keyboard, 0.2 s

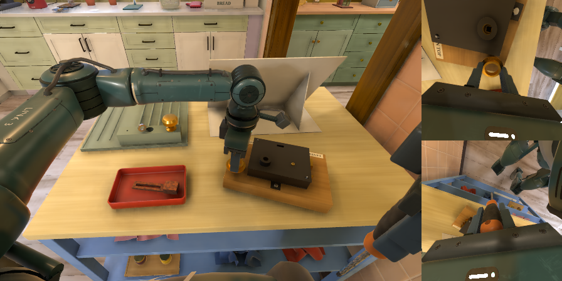R 189 204 89, 0 100 -1, -80 0 -60, 33. L 66 385 350, 0 100 1, -30 1 -95, 37. Base. Head 19 42. Camera 469, 0 67 74, 100 0 0

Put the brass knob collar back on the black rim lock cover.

R> x33 L> d12 r30 x10
